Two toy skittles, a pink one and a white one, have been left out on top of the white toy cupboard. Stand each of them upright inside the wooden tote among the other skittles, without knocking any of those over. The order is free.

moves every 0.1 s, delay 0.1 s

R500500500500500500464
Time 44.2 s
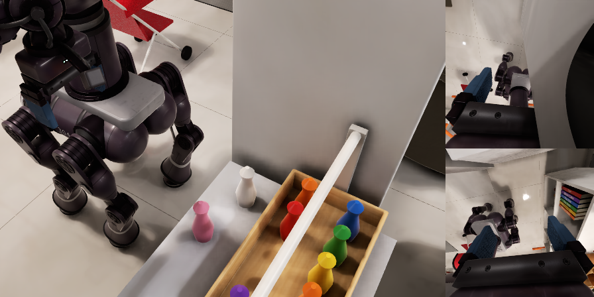C547 R441616382500600500447500415094e359584356 L517612464500600499447499415094e564574537

R505504498499500498500
R512511495497500495500
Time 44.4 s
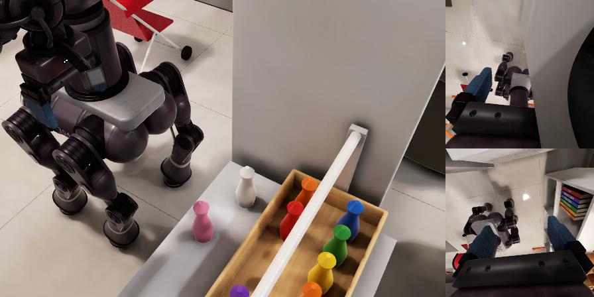C547 R441616382501600500447500415094e359584356 L517612464500600499447499415094e564574537

R522521491494500491500
R532530488491500488500
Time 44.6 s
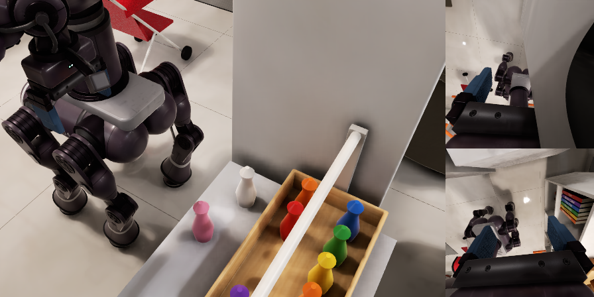C547 R444619381505600497447500415089e359583356 L517612464500600499447499415094e564574537

R533530487491500487500
R527523490493500489500
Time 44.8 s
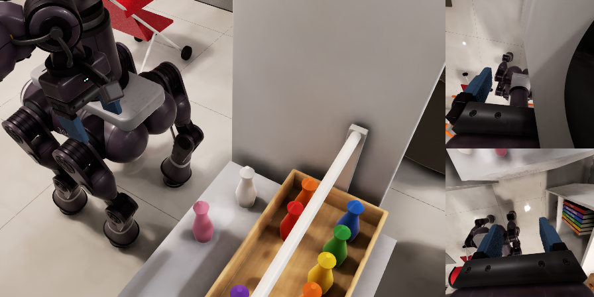C547 R451625379513599491447499415060e362580355 L517612464500600499447499415094e564574537

R521518492495500491500e513480495
R520516493495499492500e516477495
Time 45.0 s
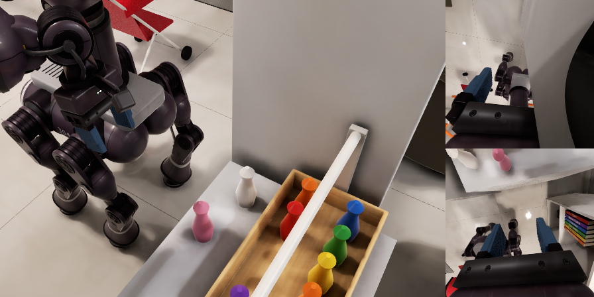C547 R456630377520597487447500416058e365577354 L517612464500600499447499415094e564574537

R520517492495499492500e513500495 Le500502499
R525522489493500489500e508539493
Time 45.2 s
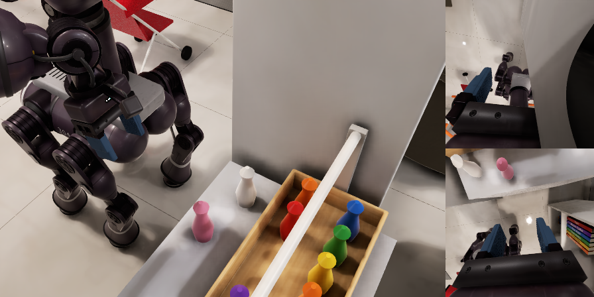C547 R460633375525595484447499415058e368572353 L518612464500600499447499415094e564575537

R530527488492500487500
R534531488492500487500
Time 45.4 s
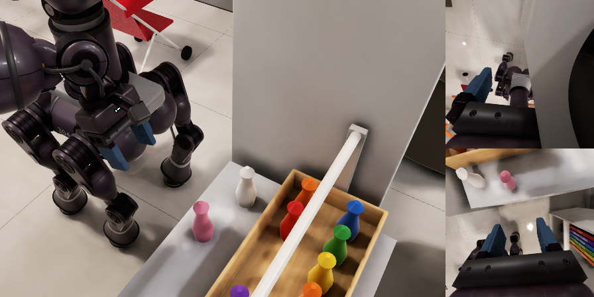C547 R465638373533592479447500415058e370578351 L517612464500600499447499415094e564575537

R536532488491500486500
R531528489492500487500e509559508
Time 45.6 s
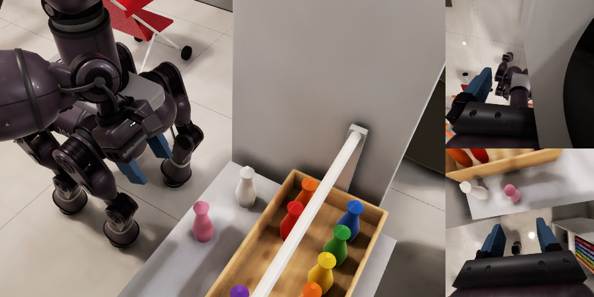C547 R473644370542587474447500415058e372592351 L518612464500600499447499415094e564575537

R523521492493500490500e506546509
R513512495496500494500e502527507
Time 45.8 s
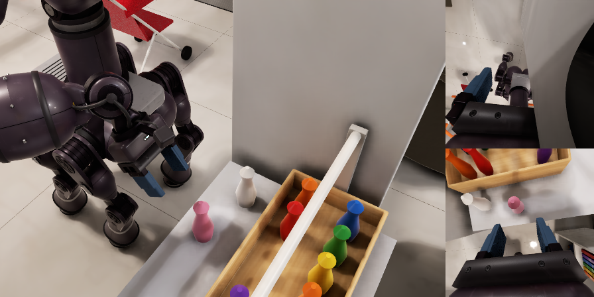C547 R479650368550581470447500415058e375605352 L517612464500600499447499415094e564575537

R505505498
hold
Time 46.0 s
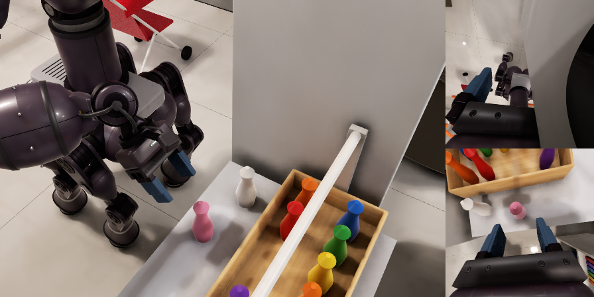C547 R481652368552579468447500415058e375611354 L518612464500600499447499415094e564575537

hold
R500501500
hold
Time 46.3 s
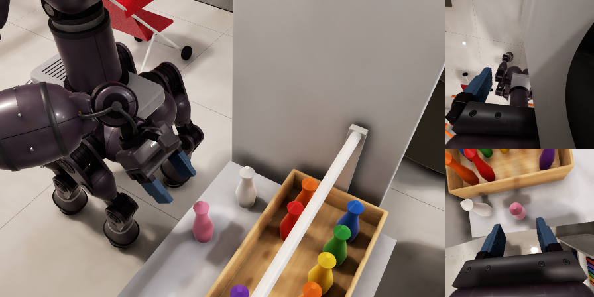C547 R481652368552579468447500415058e375611354 L517612464500600499447499415094e564575537

R503503498
R507507496
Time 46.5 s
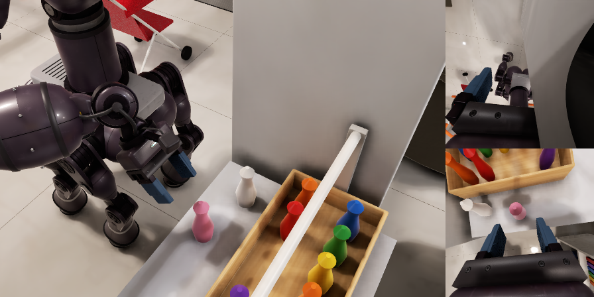C547 R481652368552579468447500415058e375612354 L517612464500600499447499415094e564575537

R514515493
R521522490
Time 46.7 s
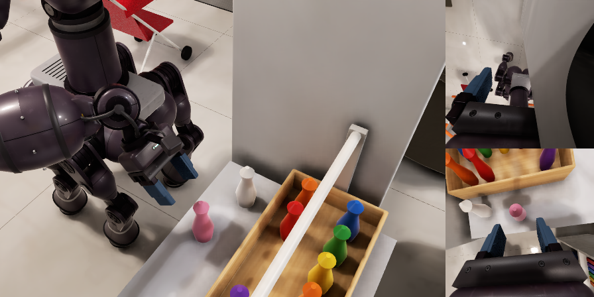C547 R483653367552579468447500415058e376613354 L517612464500600499447499415094e564575537

R523523489
R520520490499500500484
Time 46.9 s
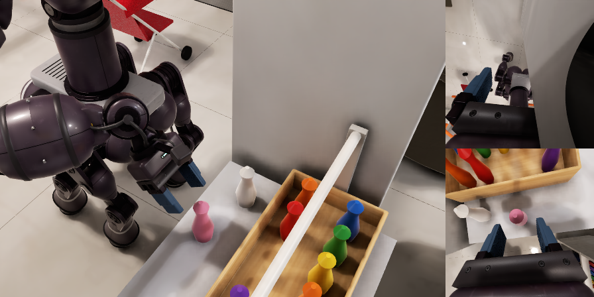C547 R487658365552579468447500415058e380618355 L517612464500600499447499415094e564575537

R515515492
R511511495
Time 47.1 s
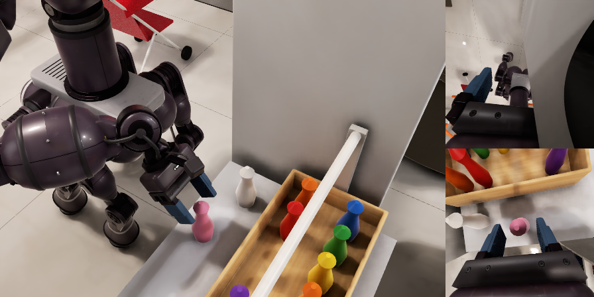C547 R491662363552579467447500415058e383622356 L517612464500600499447499415094e564575537

R506507497
hold
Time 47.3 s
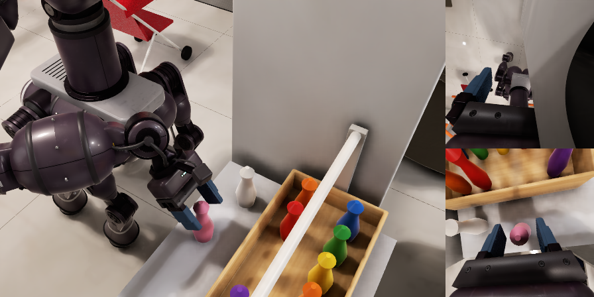C547 R494665362552579467447500415050e385624356 L517612464500600499447499415094e564575537

R500500500
R500500500500500500482
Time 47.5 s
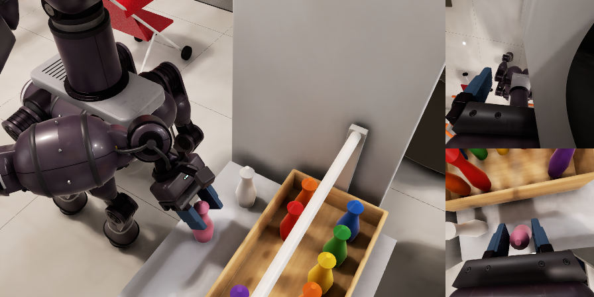C547 R494665361552579467447500415042e386625356 L517612464500600499447499415094e564575537

hold
R500500500
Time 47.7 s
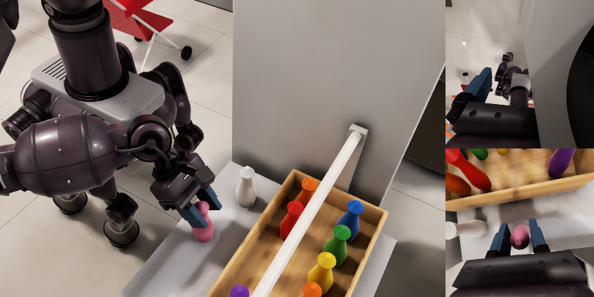C547 R495665361552579467447500415029e386625356 L517612464500600499447499415094e564575537

hold
R500500500500500500494
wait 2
R500492500
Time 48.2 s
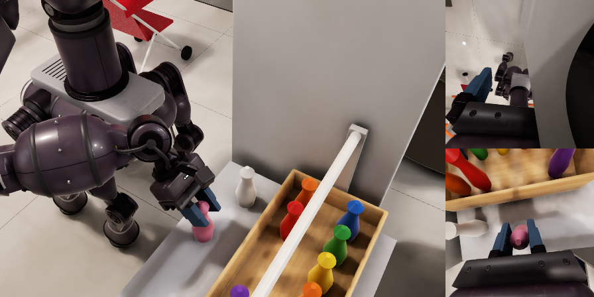C547 R494665361552579467447500415028e386625356 L517612464500600499447499415094e564575537

R500481500
R501467499
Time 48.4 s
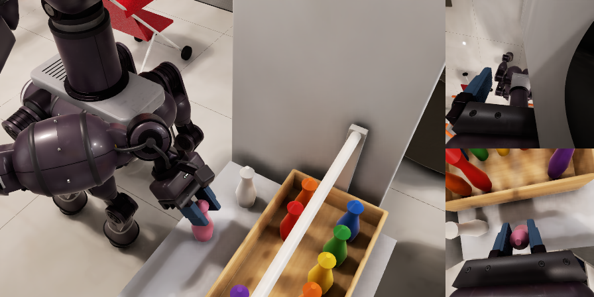C547 R494663361552579467447500415028e386625356 L517612464500600499447499415094e564575537

R501459497e504476489
R508459487e508475488
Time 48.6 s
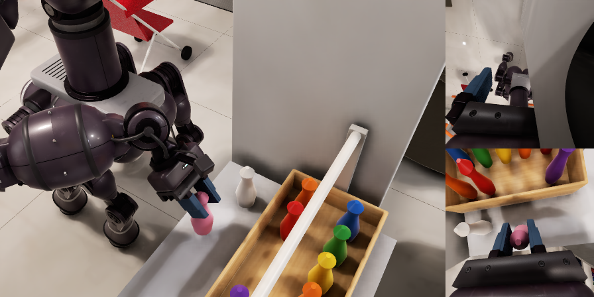C547 R495656361552579467447500415028e386621355 L517612464500600499447499415094e564575537

R514467475e512479490
R521481464
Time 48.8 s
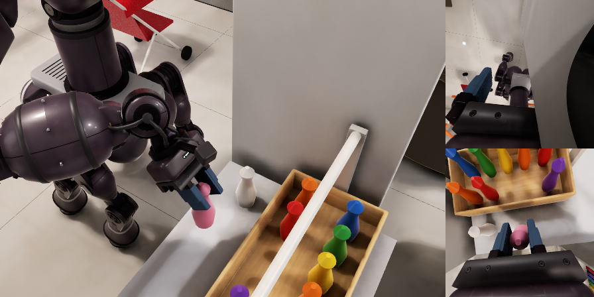C547 R496648358552579467447499415028e388616352 L517612464500600499447499415094e564575537

R525492459501500500500
R530499459
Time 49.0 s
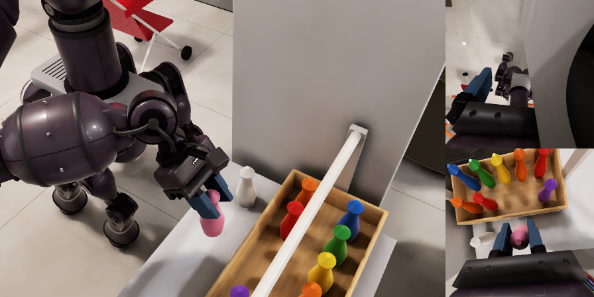C547 R501644350552579467447500415028e391613351 L517612464500600499447499415094e564575537

R534502463
R533509472
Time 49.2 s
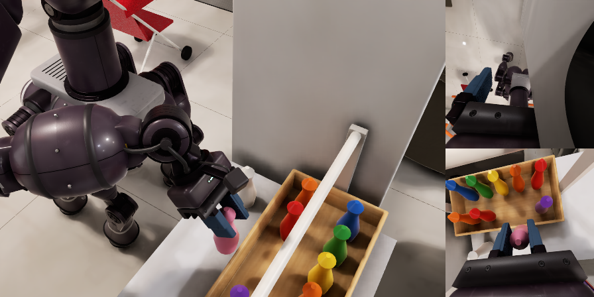C547 R508644341552579468447500415028e396614350 L517612464500600499447499415094e564575537

R528517480
R518521489
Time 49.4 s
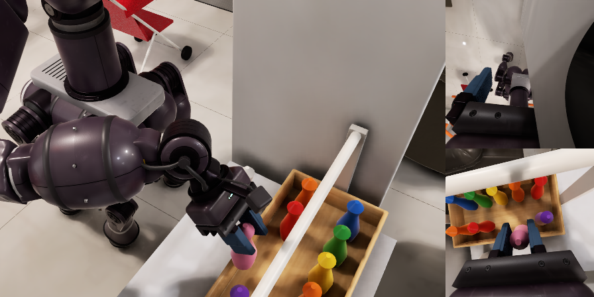C547 R515646336552579468447500415028e403616351 L517612464500600499447499415094e564575537

R508519495
R502512499
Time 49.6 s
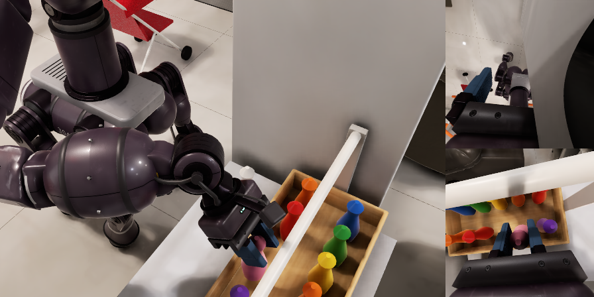C547 R518651334552579468447500415028e407619352 L518612464500600499447499415094e564575537

hold
hold
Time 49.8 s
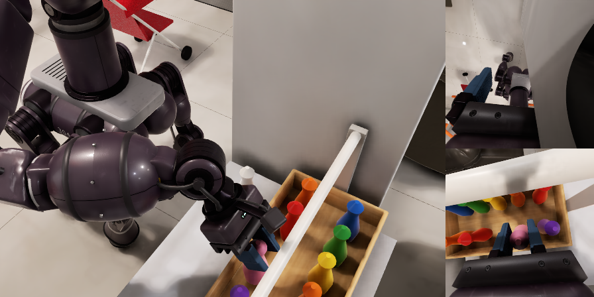C547 R518652334552579468447500415028e407620352 L517612464500600499447499415094e564575537

hold
hold
R500509500
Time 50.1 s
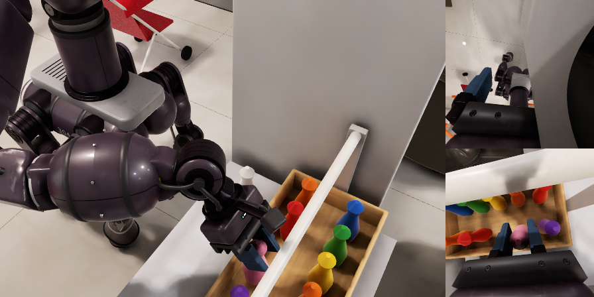C547 R518653334552579468447500415028e407620352 L517612464500600499447499415094e564575537

R501518500
R501523500
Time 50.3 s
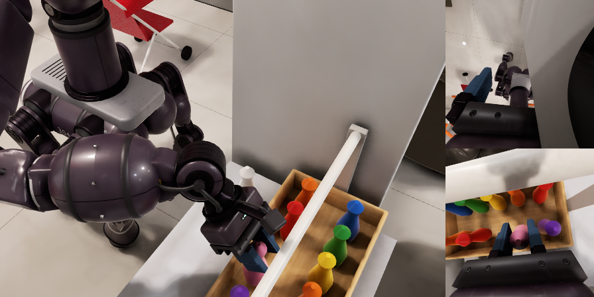C547 R518655334552579468447500415028e407621353 L517612464500600499447499415094e564575537

R502521500
R501515500
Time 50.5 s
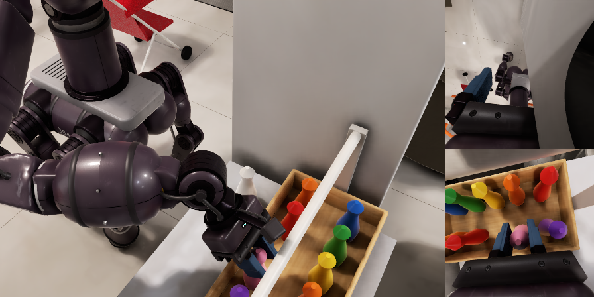C547 R519660334552579468447500415028e408623354 L518612464500600499447499415094e564575537

R500510500
R500505501500500501500
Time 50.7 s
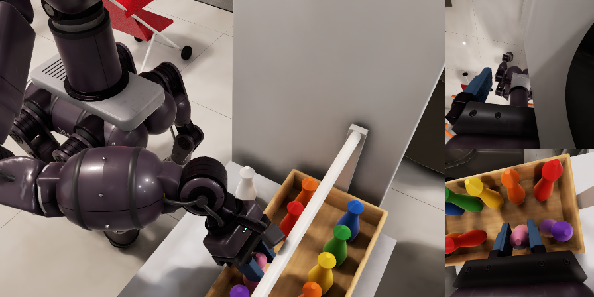C547 R519662334552579467447500415028e408625354 L517612464500600499447499415094e564575537

hold
R500502500
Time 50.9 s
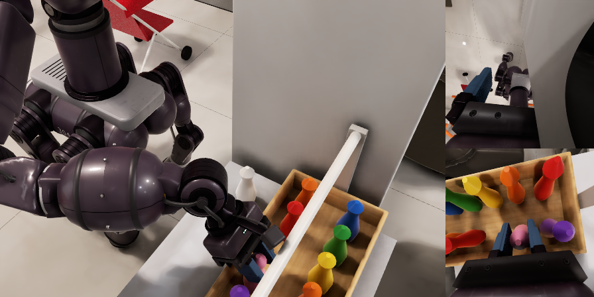C547 R519663334552579467447500415028e408625355 L517612464500600499447499415094e564575537

R499502500500500500500
hold
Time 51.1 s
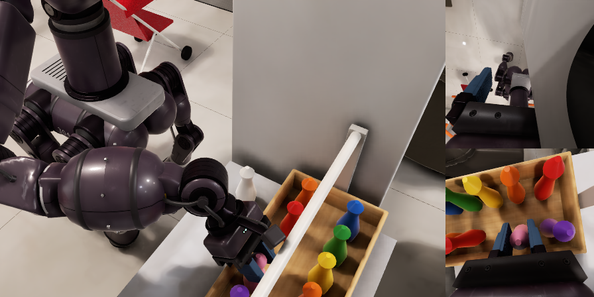C547 R519663334552579467447500415028e408625355 L517612464500600499447499415094e564575537

R500500500
hold
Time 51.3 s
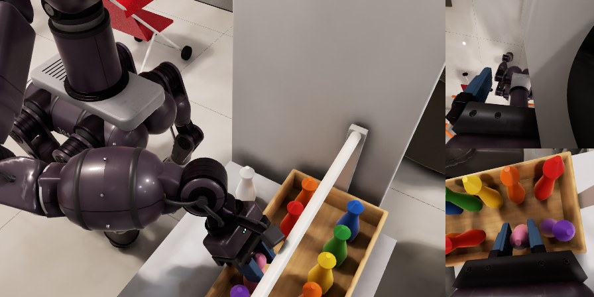C547 R519663334552579467447500415028e408625355 L517612464500600499447499415094e564575537

hold
hold
R500500500500500500515
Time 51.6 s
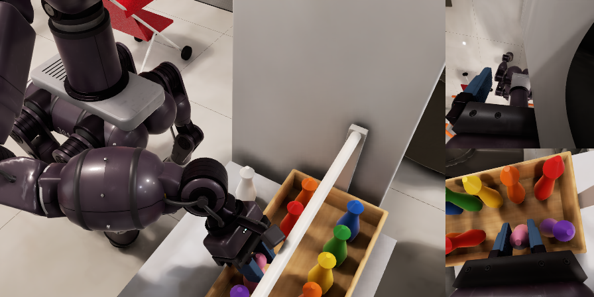C547 R519663334552579467447500415028e408625355 L517612464500600499447499415094e564575537

hold
hold
hold
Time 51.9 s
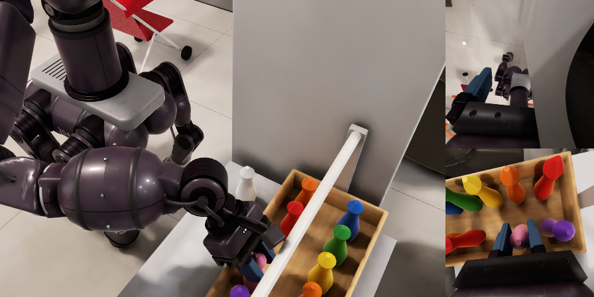C547 R519663334552579467447500415031e408625355 L517612464500600499447499415094e564575537

hold
hold
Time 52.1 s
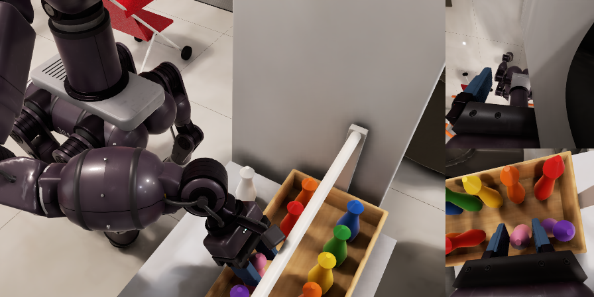C547 R519663334552579467447500415043e408625355 L517612464500600499447499415094e564575537

hold
R497496502
R493491504
R486483508
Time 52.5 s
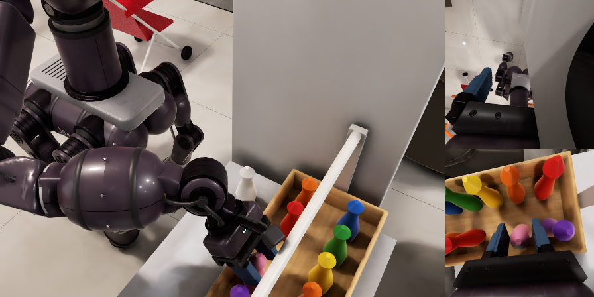C547 R518663334552579467447500415043e408625355 L517612464500600499447499415094e564575537

R481476512
R479473513
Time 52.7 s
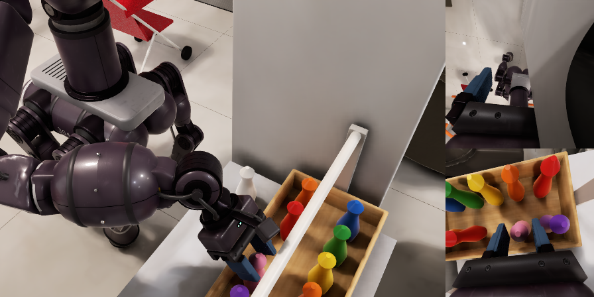C547 R516660336552579467447500415043e405624354 L517612464500600499447499415094e564575537

R481476512
R488485508
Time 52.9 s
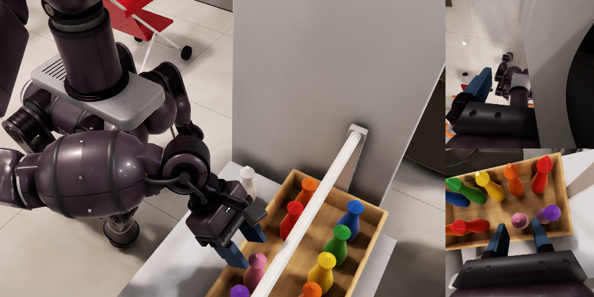C547 R511654339552579467447500415043e400620352 L517612464500600499447499415094e564575537

R496494503
R500499500
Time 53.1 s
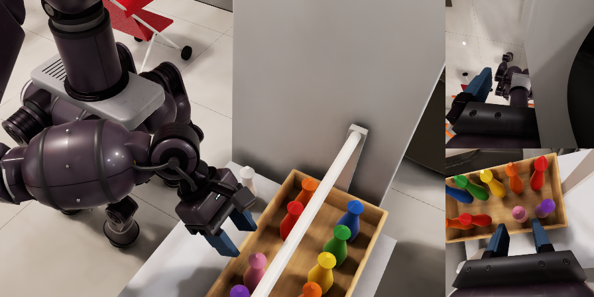C547 R508650340552579467447500415043e398618352 L517612464500600499447499415094e564575537

hold
R500500501500500500514
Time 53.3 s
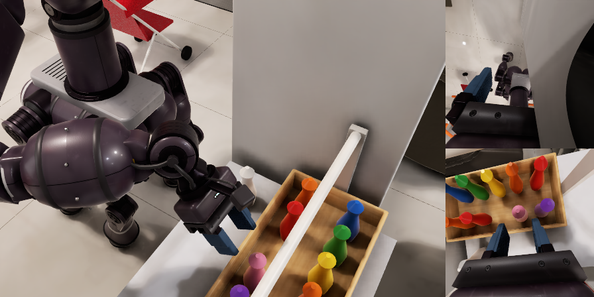C547 R508650341552579467447500415043e398618352 L517612464500600499447499415094e564575537

R499500509500498500500
R498501520500496500500
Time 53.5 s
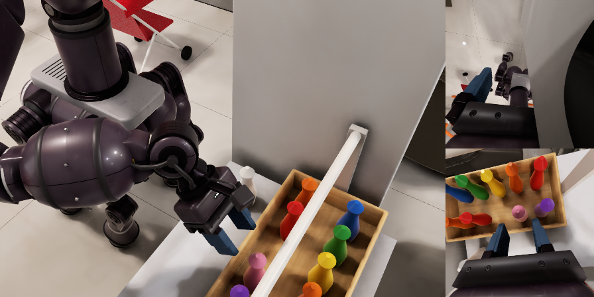C547 R508650341552579467447500415043e398618352 L517612464500600499447499415094e564575537

R495501535500494500500
R493502548500492500500
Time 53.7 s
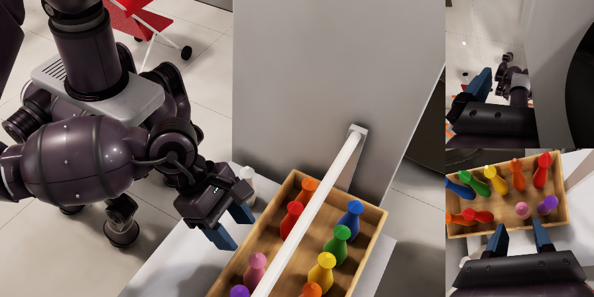C547 R508650344553579469449500414053e397618352 L517612464500600499447499415094e564575537

R492502556500491500500
R493502558500490499500e499507504
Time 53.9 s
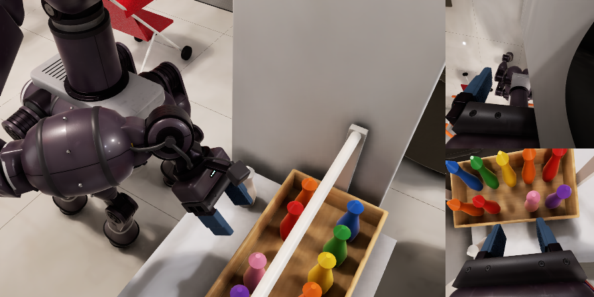C547 R506650354554579471454500411057e396619352 L517612464500600499447499415094e564575537

R493502556500491499500
R493502553500491500500
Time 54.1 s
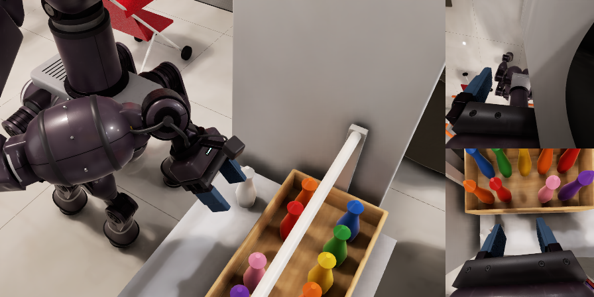C547 R504650366556579475460500408057e395621353 L517612464500600499447499415094e564575537

R494502544501493500500
R497501531501494500500
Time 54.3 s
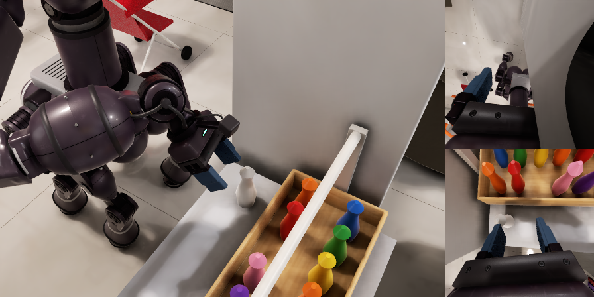C547 R502651377558579479466500406057e396624354 L517612464500600499447499415094e564575537

R498500517
hold
